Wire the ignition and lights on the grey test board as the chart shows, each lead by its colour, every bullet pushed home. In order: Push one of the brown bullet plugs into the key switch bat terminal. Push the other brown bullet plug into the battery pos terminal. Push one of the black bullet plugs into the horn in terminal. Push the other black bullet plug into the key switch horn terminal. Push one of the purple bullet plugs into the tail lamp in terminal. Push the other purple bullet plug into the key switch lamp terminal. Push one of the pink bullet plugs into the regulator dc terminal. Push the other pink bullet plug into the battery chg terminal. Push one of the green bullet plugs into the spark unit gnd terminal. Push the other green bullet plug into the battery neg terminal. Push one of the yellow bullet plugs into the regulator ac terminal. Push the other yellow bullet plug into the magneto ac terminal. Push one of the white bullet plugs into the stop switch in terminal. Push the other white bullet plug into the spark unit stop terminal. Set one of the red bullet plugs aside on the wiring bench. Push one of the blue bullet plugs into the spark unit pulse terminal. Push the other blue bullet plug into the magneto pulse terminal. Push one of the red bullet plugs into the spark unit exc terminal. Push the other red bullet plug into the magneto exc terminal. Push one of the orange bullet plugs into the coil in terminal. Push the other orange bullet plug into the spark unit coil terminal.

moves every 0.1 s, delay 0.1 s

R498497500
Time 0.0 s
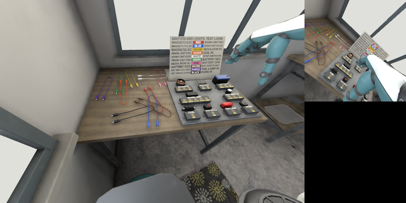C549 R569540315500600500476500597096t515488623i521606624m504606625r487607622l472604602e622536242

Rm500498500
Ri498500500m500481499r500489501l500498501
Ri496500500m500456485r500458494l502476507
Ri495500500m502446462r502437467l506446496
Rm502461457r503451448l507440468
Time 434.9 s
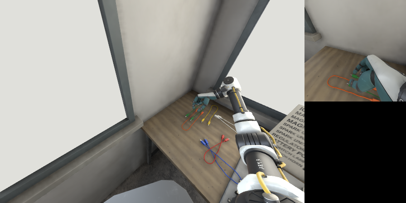C544 R575624362461584461434505575008t515530624i516563625m507544574r490540566l479540559e595596284

hold
hold
R500504497501501500500
R500510496
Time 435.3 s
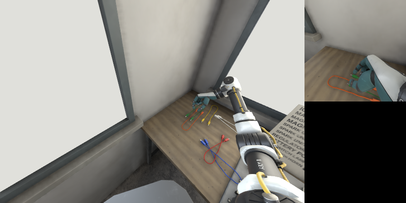C544 R575624362461584461434505575008t515530624i516563625m507544574r490540566l479540559e595595284

R501521495501502500500
R502529495500503500500
R502536495500504500500
R502535495500504500500
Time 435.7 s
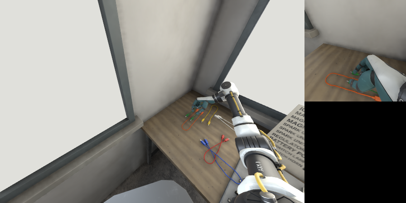C543 R575633361460583462436504577008t515530624i516563625m507544574r490540566l479540559e595598282

R501528494
R500520495
R499513495501501499500
R498509496
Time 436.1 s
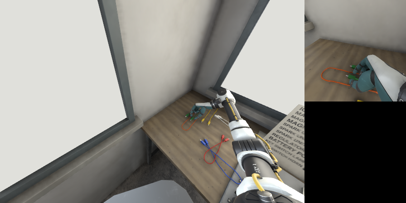C543 R576644361459583463438505578008t515530624i516563625m507544574r490540566l479540559e593602280

R499506496
R499503497
hold
hold
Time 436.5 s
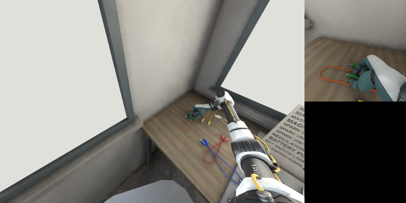C543 R575647361459584464439504579008t515530624i516563625m507544574r490540566l479540559e593603280

R500499496
hold
Ri499501501
Rt500504500i500497500
Ri500496500
Rt500504500i501495500
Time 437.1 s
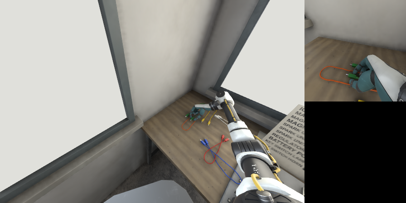C543 R575647361459584464439504579007t515531624i515563626m507544574r490540566l479540559e593603280

Rt500504500i501496500
Rt500504500i501495500
Rt500502499i500496499
Rt501507498i501491497m500500498r500501498l500500499
